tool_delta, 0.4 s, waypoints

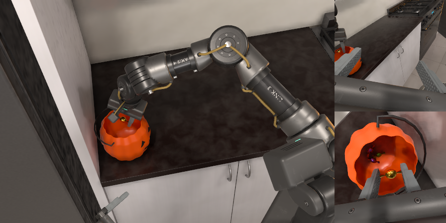R -211 1005 808, -30 94 15, -91 -33 26, 40. L -124 889 417, 57 29 77, 64 42 -64, 110. Camera 1160, -5 77 64, 100 7 0

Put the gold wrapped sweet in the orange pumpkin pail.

R502481561523504499496 L500500500
